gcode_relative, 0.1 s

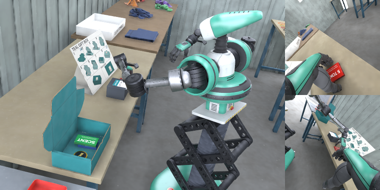R 422 -220 950, 4 17 -98, 26 95 18, 86, tips 15 -4 125, 21 97 126, 4 97 126, -12 98 121, -27 98 106. L 595 82 814, 0 -2 -100, -31 95 -2, 75, tips 15 -2 124, 21 -92 126, 4 -91 125, -12 -93 122, -27 -87 110. Base. Camera -493 1342 1683, 52 -69 -50, -75 -65 12

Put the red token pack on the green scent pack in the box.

T1 G91 G1 X0.0 Y0.0 Z0.0 A0.0 B0.0 C0.0 S86.7
T2 G91 G1 X0.0 Y0.0 Z0.0 A0.0 B0.0 C0.0 S56.6
T2 M100 (index) 0.0 1.1 0.0
T2 M100 (middle) 0.0 1.4 0.0
T2 M100 (ring) 0.0 1.0 0.0
